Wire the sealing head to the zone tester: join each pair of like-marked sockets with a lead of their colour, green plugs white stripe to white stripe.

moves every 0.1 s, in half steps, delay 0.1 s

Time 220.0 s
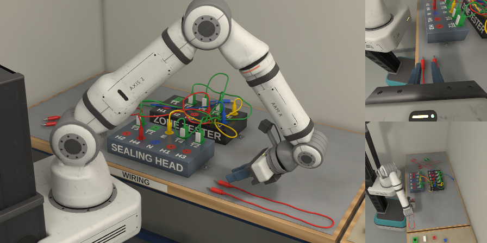C526 R537684561430556544553499585023e517579543

R494512495
hold
hold
hold
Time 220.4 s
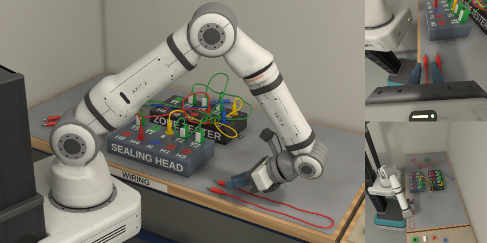C526 R536687560429555544553500585023e520582541

R483506508
R467516516499498498500
R462524519
R469528516
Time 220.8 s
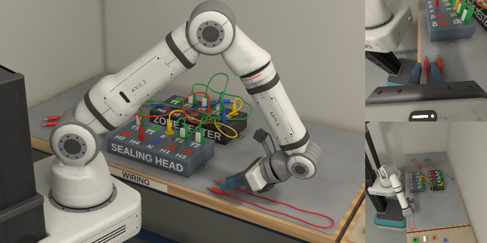C526 R532689562429556543552500585023e519582542

R482526509
R491520505
R495514504
R498510501
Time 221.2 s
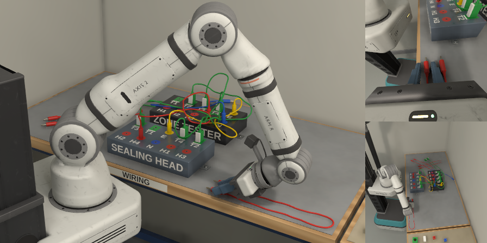C526 R528694564429556543552500585023e520583543

hold
hold
R502502499500500500477
hold
hold
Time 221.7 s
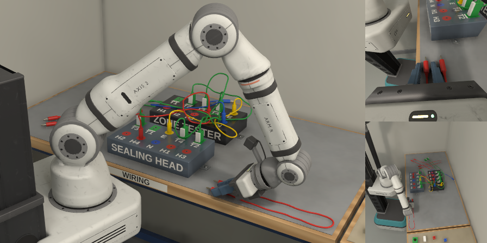C526 R528695564429556543552500585023e521583543

hold
hold
hold
hold
hold
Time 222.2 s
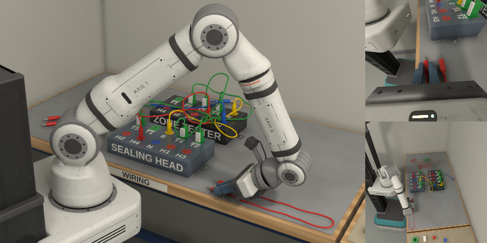C526 R529695564429556543552500585011e521584543

R499486498
R497468500499500498500
R495446506495502494500
R493436513489504489500
R489440521481506482500
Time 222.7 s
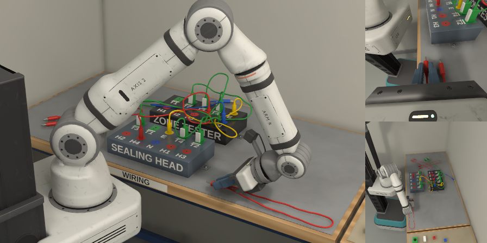C526 R528689564431558543553500585011e517578544

R485450527474508477500
R483456531472510474500
R483458531472510474500
R484462528474510472500
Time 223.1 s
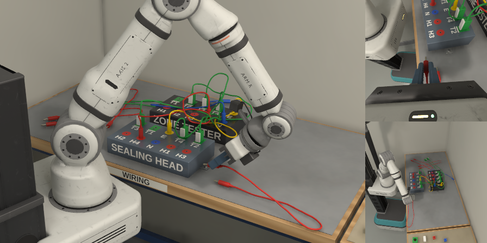C526 R525678570443575535558506581011e498564550

R484464528474510472500
R484466528472510474500
R484466528472510474500
R486468528472510474500
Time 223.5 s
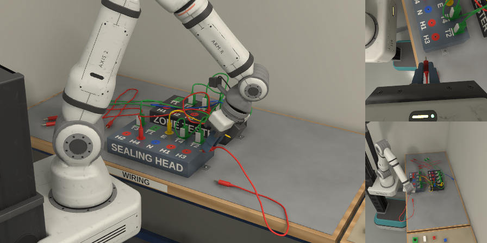C526 R522670576462590522565510575011e477554554

R485468527472510471500
R484472528471510472500
R484472528472510474500
R485474527472510474500
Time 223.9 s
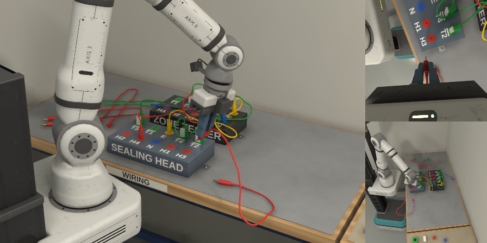C526 R519663582482598504573510568011e460550555

R485476527474510472500
R485476527474510472500
R485478527472510474500
R485480527471510472500
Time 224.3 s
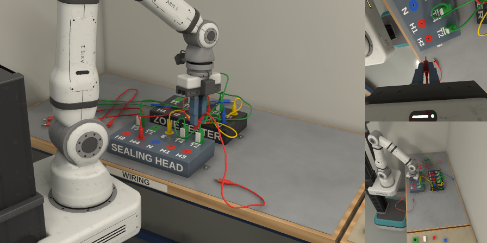C526 R515658588501599485579508561011e451549553

R482482526471512472500
R482484526474512472500
R484492525475510474500
R487514520477508477500
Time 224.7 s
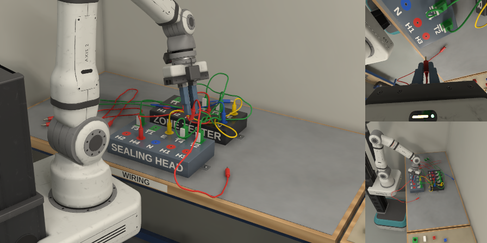C526 R512654593519591464585504553011e451549556

R491540515482506483500
R496570508491504492500
R498588504
R497576500500500500500
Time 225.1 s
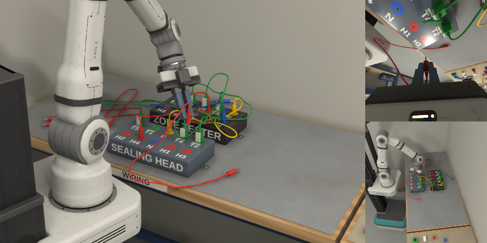C526 R510662597527583452587500549011e457551567

R499552498
R499524498
R500508500
hold
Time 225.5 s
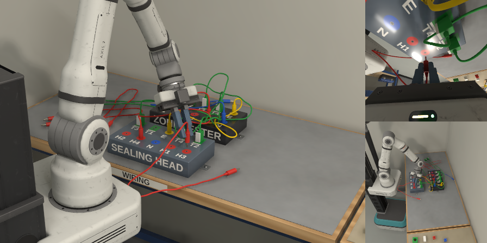C526 R510674597527583452587500549011e462554576

hold
hold
hold
hold
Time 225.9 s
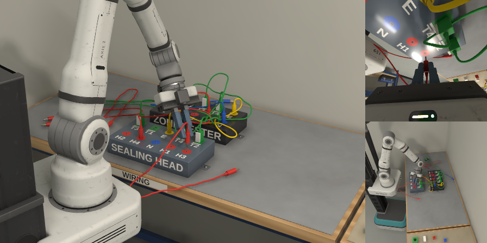C526 R510674597527583452587500549011e462554576

hold
hold
hold
hold
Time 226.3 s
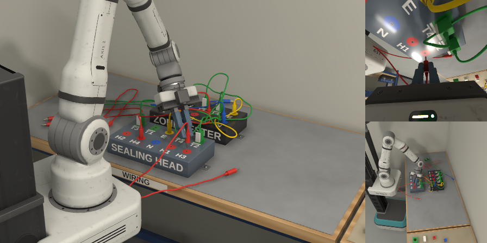C526 R510674597527583452587500549011e462554576

hold
hold
R499506498
R499510498
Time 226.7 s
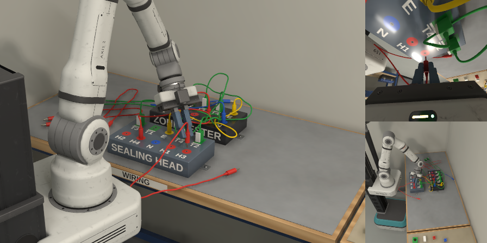C526 R510674597527583452587500549011e462554576

R499512498
R500510500
R500510500
R500510500
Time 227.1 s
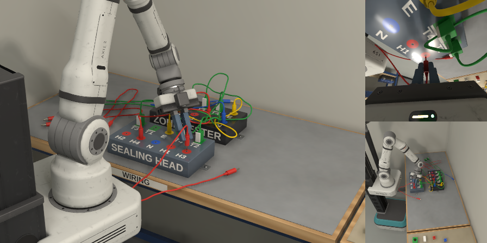C526 R509676597527583452587499549011e463554577

R500510500
R500508500
hold
hold
